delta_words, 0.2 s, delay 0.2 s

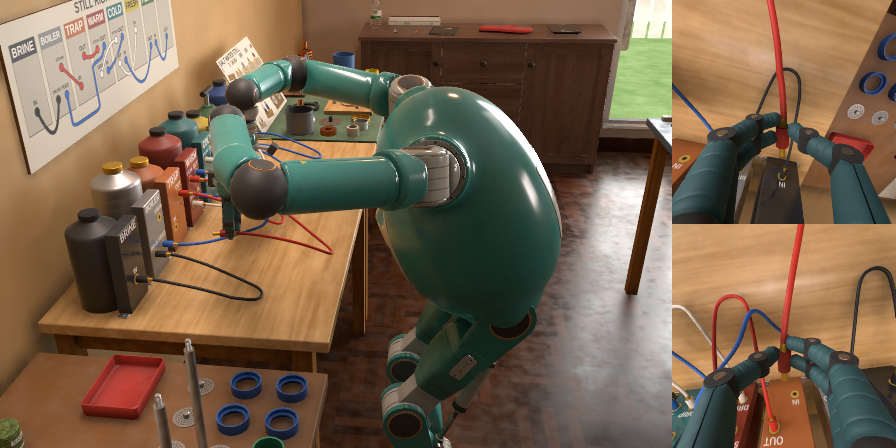R -226 658 1473, -5 100 0, -22 -1 -97, 7, tips 0 -13 145, 12 10 146, -12 13 146. L -233 656 1271, -5 100 0, 7 0 -100, 7, tips 0 12 144, 12 -11 146, -12 -14 146. Base. Camera 821, -1 45 89, 100 2 0

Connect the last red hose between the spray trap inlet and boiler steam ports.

R right 1 away 1 tipaway 0 close 7t500524487i500482491m500480491 L right 1 tipaway 0 close 7t500478488i500518492m500518492 B503518505
